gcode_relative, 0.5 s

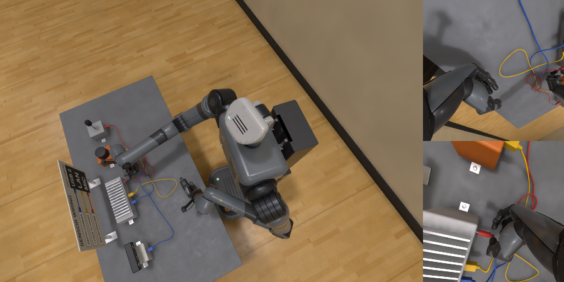R 638 -161 40, 14 77 -63, -16 -61 -78, 8, tips 17 29 107, 25 64 109, 6 44 75, -13 40 67. L 359 -40 102, 31 -94 -11, -2 -12 99, 22, tips 17 -28 123, 25 -66 125, 6 -66 125, -13 -41 66. Base. Camera 244 238 1287, -8 -35 -93, -95 31 -4

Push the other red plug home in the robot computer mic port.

T1 G91 G1 X-0.7 Y-0.3 Z0.5 A0.0 B0.0 C0.0 S2.1
T1 M100 (thumb) 0.1 5.1 0.0
T1 M100 (index) 0.3 -5.1 0.0
T2 G91 G1 X0.0 Y0.0 Z0.0 A0.0 B0.0 C0.0 S22.0
